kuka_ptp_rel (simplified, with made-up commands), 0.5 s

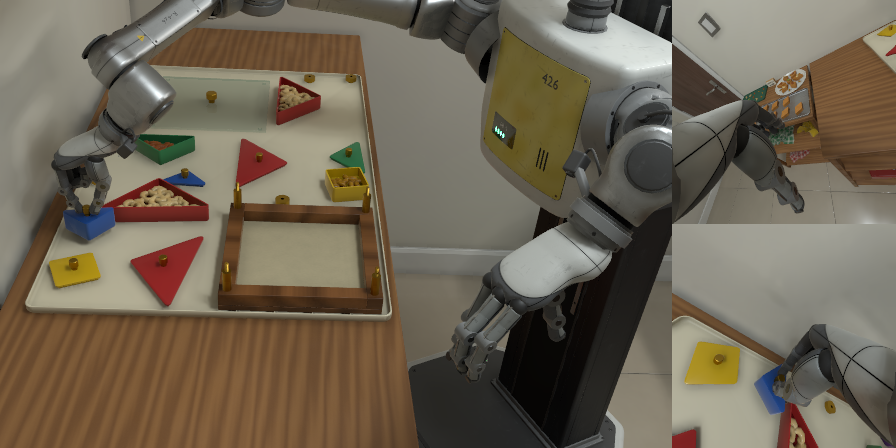R joints 91 47 -94 64 -110 65 -106, 802 -244 68, 0 -2 -100, 86 -50 1, 2, tips 16 36 134, 17 61 135, 7 49 68, -11 47 60. L joints 50 121 -44 141 84 -49 53, 472 423 234, 0 0 -100, -100 0 0, 104, tips 9 10 133, 25 -112 135, 6 -113 135, -11 -113 131. Torso joints 627. Base. Camera 943 894 810, -39 -72 -57, -90 43 6

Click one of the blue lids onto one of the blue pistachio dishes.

R: PTP_REL {A1 -0.77, A2 -0.44, A3 -0.23, A4 -0.17, A5 -0.58, A6 -0.66, A7 0.65}
R: GRIP(0.0)
R: SET_thumb({thumb_x -0.1, thumb_y -1.9, thumb_z 1.0})
R: SET_index({index_x -0.1, index_y 2.3, index_z 1.2})
